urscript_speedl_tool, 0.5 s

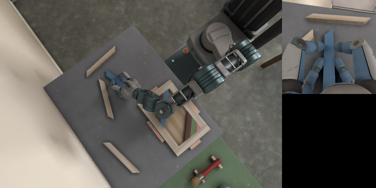R -123 994 256, -65 56 51, 75 59 31, 38, tips 0 -28 157, 26 0 156, 0 29 157, -29 0 157. Base. Camera 1878, 0 98 18, 100 0 0

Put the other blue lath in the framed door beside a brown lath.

speedl(in_tool([0.011, -0.011, -0.010, 0.00, 0.00, 0.00]), a=5)
rq_move(228)
set_thumb([0.000, 0.004, -0.002])
set_index([-0.006, 0.000, -0.003])
set_middle([0.000, -0.005, -0.002])
set_ring([0.005, 0.000, -0.002])
set_base([0.000, 0.000, 0.000])
